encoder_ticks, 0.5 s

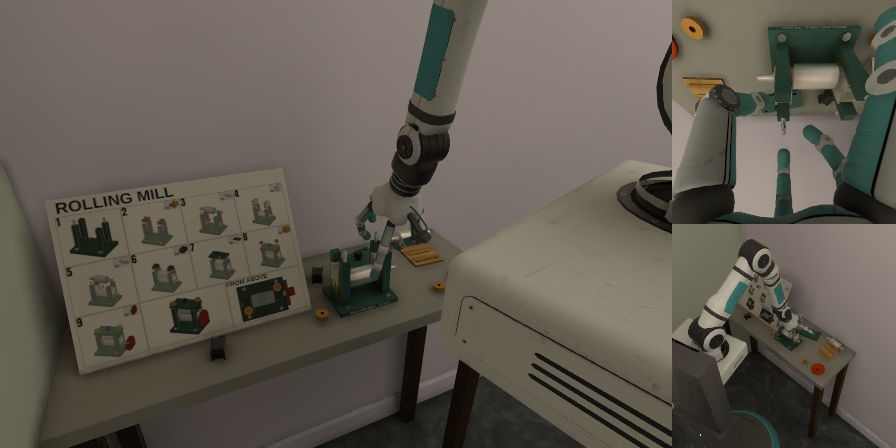R joints 17 44 122 -6 -11 -31, 552 -145 953, 40 -10 -91, 87 36 34, 66, tips 0 -39 147, 111 -36 130, 19 26 147, -30 41 147, -111 -36 130. Torso joints 870. Base. Camera 45 405 1364, 68 -57 -46, -64 -77 0
2241,2545,3440,1980,1925,1698,66,0,-39,147,111,-36,130,19,26,147,-30,41,147,-111,-36,130,870,0,0,2048

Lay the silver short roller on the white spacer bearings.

2276,2495,3427,1985,1976,1732,55,0,-35,147,112,-36,129,20,27,147,-22,29,147,-113,-37,129,870,0,0,2048
